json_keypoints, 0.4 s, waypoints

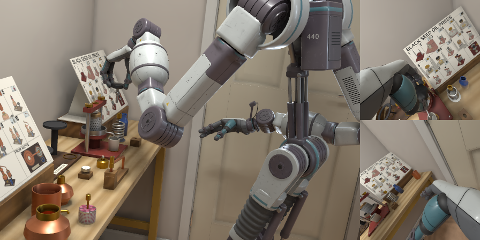R 390 -166 68, 37 83 -42, 87 -46 -16, 119, tips 21 -14 152, 30 130 154, 6 130 154. L 650 154 267, 0 -1 -100, -93 -37 0, 44, tips 22 -25 153, 34 -89 155, 9 -89 155. Base. Camera -663 1419 634, 59 -76 -26, -77 -63 11
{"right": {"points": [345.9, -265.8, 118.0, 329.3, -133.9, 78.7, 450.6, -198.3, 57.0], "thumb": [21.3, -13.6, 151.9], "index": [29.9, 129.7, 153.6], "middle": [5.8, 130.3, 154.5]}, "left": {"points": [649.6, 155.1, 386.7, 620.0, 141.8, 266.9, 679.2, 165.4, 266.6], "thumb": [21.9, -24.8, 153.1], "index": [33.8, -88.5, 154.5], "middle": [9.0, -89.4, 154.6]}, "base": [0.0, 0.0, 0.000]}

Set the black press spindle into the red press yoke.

{"right": {"points": [345.9, -265.8, 118.1, 329.2, -133.9, 78.7, 450.5, -198.3, 57.1], "thumb": [21.2, -13.5, 151.9], "index": [30.0, 129.5, 153.6], "middle": [5.7, 130.2, 154.5]}, "left": {"points": [674.7, 233.3, 415.5, 657.6, 216.3, 295.4, 693.3, 250.0, 295.6], "thumb": [22.9, -42.6, 149.9], "index": [32.7, -80.1, 153.5], "middle": [8.7, -81.3, 152.3]}}
